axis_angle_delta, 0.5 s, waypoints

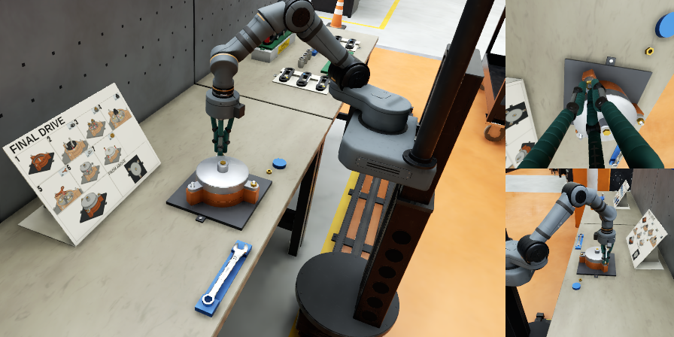R 519 206 96, 0 0 -100, -64 -77 0, 14. Base. Camera 63 1203 818, 26 -77 -58, -92 -37 8

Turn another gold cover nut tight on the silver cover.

position: 0.0 0.0 -0.8; rotation: 0.00 0.01 -1.00 41.5
base: 0.0 0.0 0.0
